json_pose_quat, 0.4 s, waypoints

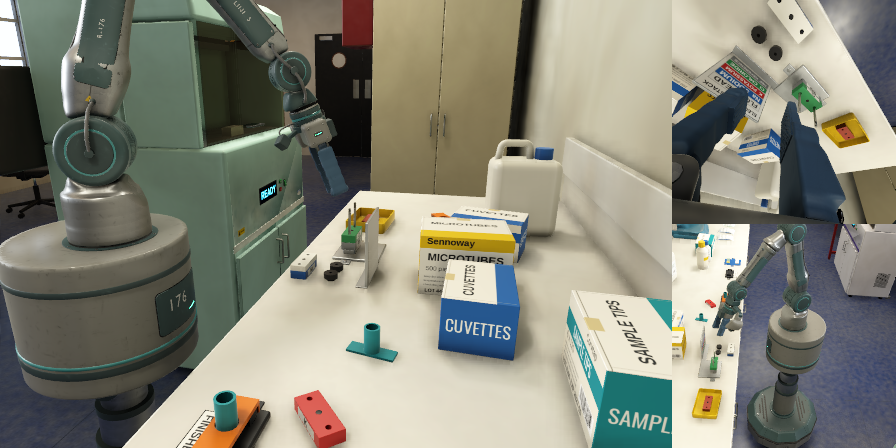R 445 185 182, 32 13 -94, -42 91 -2, 45. Camera 626 -776 399, -17 94 -30, 98 18 -1
{"arm": {"position": [0.445, 0.185, 0.182], "rotation": [0.174, -0.211, 0.961, 0.027], "gripper": 0.045}}

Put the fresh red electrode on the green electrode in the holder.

{"arm": {"position": [0.438, 0.026, 0.180], "rotation": [0.163, -0.046, 0.986, -0.011]}}
